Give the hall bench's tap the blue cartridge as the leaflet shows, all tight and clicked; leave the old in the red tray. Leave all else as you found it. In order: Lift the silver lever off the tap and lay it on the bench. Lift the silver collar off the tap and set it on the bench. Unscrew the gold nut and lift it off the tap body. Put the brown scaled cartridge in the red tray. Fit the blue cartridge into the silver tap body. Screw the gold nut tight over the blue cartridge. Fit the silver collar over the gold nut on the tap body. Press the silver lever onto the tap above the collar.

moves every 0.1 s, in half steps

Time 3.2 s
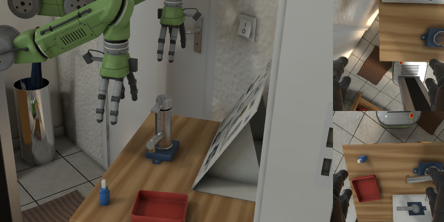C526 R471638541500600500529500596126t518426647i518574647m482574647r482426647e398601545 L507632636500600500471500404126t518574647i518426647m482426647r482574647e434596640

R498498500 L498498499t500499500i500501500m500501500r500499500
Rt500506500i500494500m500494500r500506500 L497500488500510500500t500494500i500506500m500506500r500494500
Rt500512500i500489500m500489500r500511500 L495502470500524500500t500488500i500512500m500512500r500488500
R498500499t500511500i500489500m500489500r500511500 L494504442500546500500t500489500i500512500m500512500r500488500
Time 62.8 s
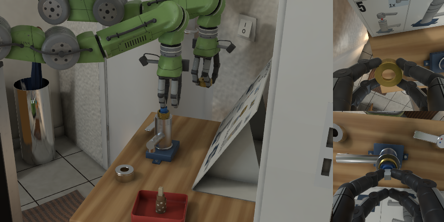C526 R505653580500600500519500598006t519489647i518510647m482506645r482494645e431606561 L534652623500600500454500411021t519519646i518481646m482481645r482520646e458597633

Rt500499500i500501500m500501500r500499500 Li503529486m503528486r503471486
Rt500498500i500502500m500502500r500498500 Li503529486m503528486r503471486
Rt500498500i500502500m500502500r500498500 Li503529486m503528486r503471486
R498494499t500494500i500507500m500507500r500493500 Li503529486m503528486r503471486
R498476499t500489500i500511500m500513501r500486501 Li503529486m503528486r503471486
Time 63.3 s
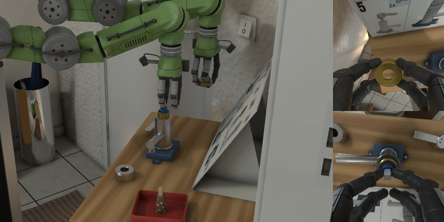C526 R505653580500600500519500598013t519485647i518513647m482510645r482491645e431606561 L534653623500600500454500411021t519519646i518481646m482481645r482520646e458597634

R495456497500498500500t500485499i500516499m500519501r500481501 Li503529486m503528486r503471486
R483438484t500484500i500517500m500520501r500480501 Li503529486m503528486r503471486
R468434465500496502500t500490500 L493496496i503529486m503528486r503471486
R447464439500492500500r500492500 L482490480i503529486m503528486r503471486
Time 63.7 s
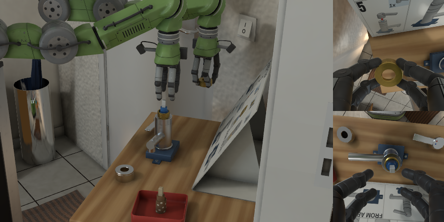C526 R503643578500600500518500598045t518469647i518529647m482528646r482472646e430601559 L534653623500600500454500411021t519519646i518481646m482481645r482520646e457597633

R429504421500490500500m500504500 L467482461i503529486m503528486r503471486
R420526411500490502500r500498500 L448472435i503529486m503528486r503471486
R420532411499490502500 L433466416i503529486m503528486r503471486
R425544414499490502500 L427462407i503529486m503528486r503471486
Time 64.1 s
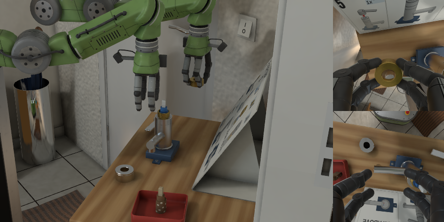C526 R487645560501600500510499599052t518466647i518534647m482534646r482466646e414606551 L525648611501600500454501411021t519519646i518481646m482481645r482520646e450596630

R430558421499490502500 L425462406i503529486m503528486r503471486
R443578436499492502500e437528479 L427462405i503529486m503528486r503471486e466498470
R457596453499494502500e447530487 L427468407i503529486m503528486r503471486e472508470
R474606471 L433494414i503529486m503528486r503471486
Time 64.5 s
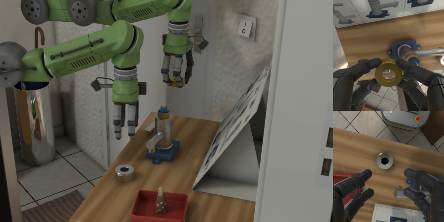C526 R476657547500600500504500600052t518466647i518534647m482534646r482466646e400613546 L511641593501600500454501411021t519519646i518481646m482481645r482520646e441595624

R486606487500498500500 L442522424i503529486m503528486r503471486
R495584497 L463548452i503529486m503528486r503471486
R496560501 L483562482i503529486m503528486r503471486
R499528502 L496558499i503529486m503528486r503471486
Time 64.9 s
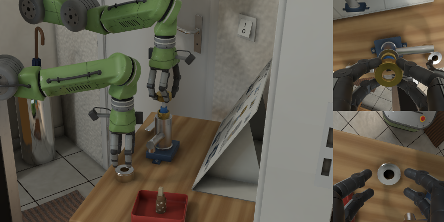C526 R474679544499600501503499600052t518466647i518534647m482534646r482466646e397621546 L501649580500600501454501411021t519519646i518481646m482481645r482520646e437599621

R499508502 L497544503i503529486m503528486r503471486
L497524503i503529486m503528486r503471486
Li503529486m503528486r503471486
Li503529486m503528486r503471486
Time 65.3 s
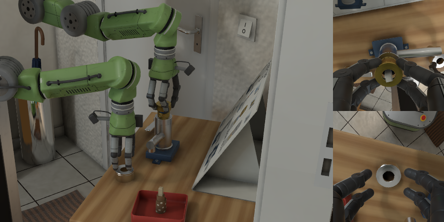C526 R474680544500600500503500600052t518466647i518534647m482534646r482466646e397622546 L501655580500600500454500411021t519519646i518481646m482481645r482520646e436603622

Li503529486m503528486r503471486
L498500500i503529486m503528486r503471486
L498502500i503529486m503528486r503471486
L500502500i503529486m503528486r503471486
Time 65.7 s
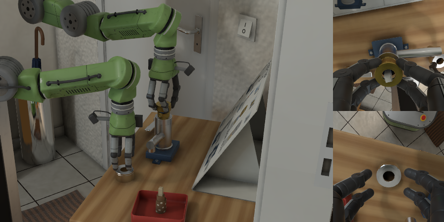C526 R474680544500600500503500600052t518466647i518534647m482534646r482466646e397622546 L501655580500600500454500411021t519519646i518481646m482481645r482520646e436603622

L500504500i503529486m503528486r503471486
L498508500i503529486m503528486r503471486
L496510501i503529486m503528486r503471486
L498508500i503529486m503528486r503471486
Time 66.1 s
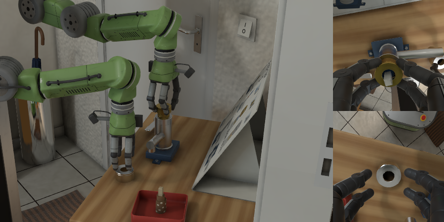C526 R474680544500600500503500600052t518466647i518534647m482534646r482466646e397622546 L501657580500600500454500411021t519519646i518481646m482481645r482520646e436603622

L499506502i503529486m503528486r503471486
Li503529486m503529486r503470486
Li503530485m503529486r503470485
Li503530485m503529486r503470485
Li503530485m503529486r503470485
L496504501i503530486m503529486r503470485
L496502501i503530486m503529486r503469485
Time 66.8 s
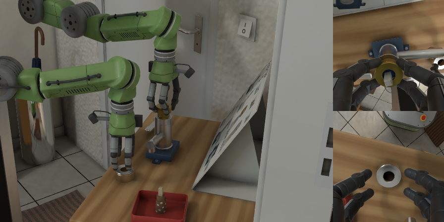C526 R474680544500600500503500600052t518466647i518534647m482534646r482466646e397622546 L501657580500600500454500411021t519519646i518481645m482481645r482520646e436604621

L497502503i503530485m503529486r503469485
Li503530485m503529486r503470485
Li503530485m503529486r503470485
L495502503i503530485m503529486r503470485
Li503530485m503529486r503469485
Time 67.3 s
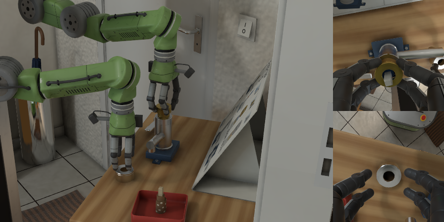C526 R474680544500600500503500600052t518466647i518534647m482534646r482466646e397622546 L501657580500600500454500411021t519519646i518481645m482481645r482520646e436604622

L497502503t498479491i503530485m503529486r503469485
L498502500i503530485m503529486r503470485
Li503530485m503529486r503470485
L498500500i503530485m503529486r503470485
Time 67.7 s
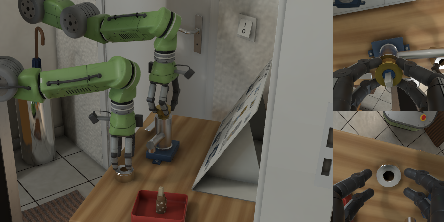C526 R474680544500600500503500600052t518466647i518534647m482534646r482466646e396622546 L501658580500600500454500411021t519519646i518481646m482481645r482520646e436604622

Lt498480491i503529486m503529487r503470486
Li503529486m503528487r503470486
Li503529486m503528487r503470486
Li503529486m503528487r503471486
L498502500i503529486m503528487r503471486
L498506500500508500500i503529486m503528487r503471486
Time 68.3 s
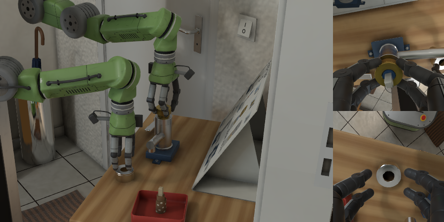C526 R474680544500600500503500600052t518466647i518534647m482534646r482466646e397622546 L501658581500600500453500412021t519519646i518481646m482481645r482520646e436604622

L498504500500550500500i503529486m503528487r503471486
L498502500500596500500i503529486m503528487r503471486
L498500500500618500500i503529486m503528487r503471486
Re502498500 L498500500500620500500i503529486m503528487r503471486e503524497
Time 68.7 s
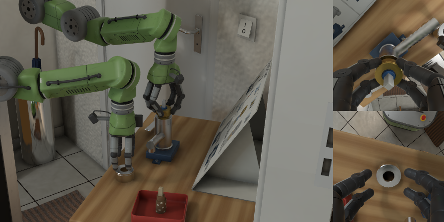C526 R474680544500600500503500600052t518466647i518534647m482534646r482466646e397622546 L501659580500600500408500460021t519519646i518481646m482481645r482520646e436606621

L498500500500622500500i503529486m503528487r503471486
L498500500500622500500i503529486m503528487r503471486
L498500500500622500500i503529486m503528487r503471486
L498500500500622500500i503529486m503528487r503471486
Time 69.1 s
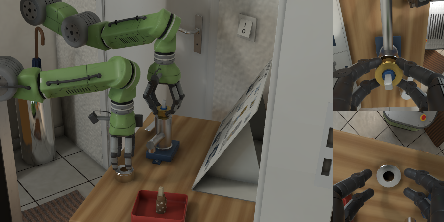C526 R474680544500600500503500600052t518466647i518534647m482534646r482466646e396622546 L501659580500600500406500535021t519519646i518481646m482481645r482520646e437611621

L498500500500622500500i503529486m503528487r503471486
L498500500500622500500i503529486m503528487r503471486
L498500500500622500500i503529486m503528487r503471486
L498500500500622500500i503529486m503528487r503470486
